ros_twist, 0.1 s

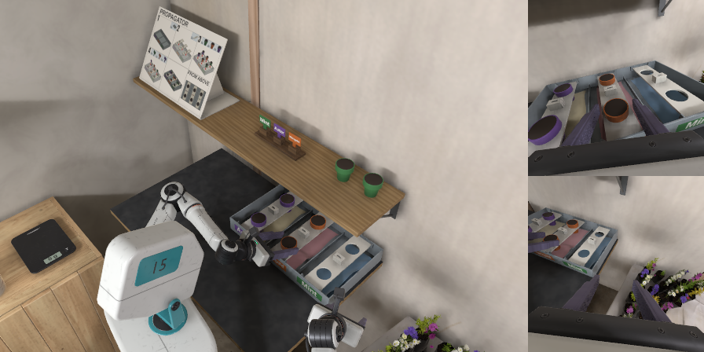R 483 -251 1058, 65 28 -71, 38 -92 0, 77. L 554 111 962, 90 -3 -43, -3 -100 0, 76. Base. Camera -77 -660 2153, 43 61 -66, 82 -57 -1

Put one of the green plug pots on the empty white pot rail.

right_twist: {linear: {x: 0.000, y: 0.000, z: 0.000}, angular: {x: 0.00, y: 0.00, z: 0.00}}
right_gripper: {position: 0.077}
left_twist: {linear: {x: -0.034, y: 0.007, z: 0.072}, angular: {x: 0.00, y: 0.00, z: 0.00}}
left_gripper: {position: 0.076}
cmd_vel: {linear: {x: 0.000, y: 0.000}, angular: {z: 0.00}}
